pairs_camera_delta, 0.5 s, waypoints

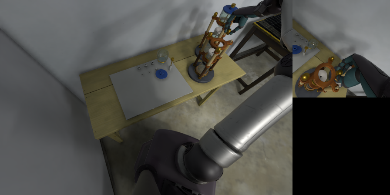R 442 -354 642, -2 41 91, -48 -80 35, 9, tips 14 34 124, 26 59 126, 4 57 125, -10 43 56, -22 41 51. Camera 749, 0 -45 -89

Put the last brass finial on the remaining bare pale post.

position x=+43 y=+18 z=+17 rotation rx=-0.1 ry=+0.1 rz=+0.0 grip=-9 thumb thumb_x=+6 thumb_y=+28 thumb_z=-12 index index_x=-6 index_y=-20 index_z=-9 middle middle_x=+1 middle_y=-13 middle_z=-7 ring ring_x=+0 ring_y=-1 ring_z=+0 little little_x=+1 little_y=+0 little_z=+0
